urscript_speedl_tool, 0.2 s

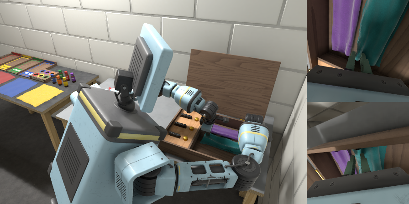R 461 847 834, 14 95 28, -45 32 -84, 16. L 282 847 930, 15 95 28, -44 31 -84, 16. Base. Camera 891, -2 56 83, 100 3 0

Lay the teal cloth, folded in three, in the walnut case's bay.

speedl(in_tool([-0.003, -0.015, -0.002, -0.01, 0.00, -0.05]), a=5) # right
rq_move(218) # right
speedl(in_tool([0.002, -0.012, 0.003, 0.00, 0.00, 0.00]), a=5) # left
rq_move(218) # left
set_base([0.000, 0.000, 0.00])
